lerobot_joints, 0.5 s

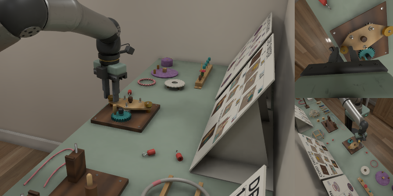R joints 79 57 69 95 123 -70 24, 480 -327 829, 0 0 -100, -36 -93 0, 33. Torso joints 413. Camera -370 -765 1260, 85 31 -42, 34 -94 0
{"j1.pos": 79.5, "j2.pos": 57.0, "j3.pos": 69.0, "j4.pos": 95.2, "j5.pos": 123.1, "j6.pos": -69.6, "j7.pos": 24.2, "grip.pos": 30, "t1.pos": 412.5}

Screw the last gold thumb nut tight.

{"j1.pos": 82.0, "j2.pos": 64.6, "j3.pos": 77.6, "j4.pos": 95.0, "j5.pos": 115.1, "j6.pos": -76.9, "j7.pos": -35.8, "grip.pos": 30, "t1.pos": 412.8}
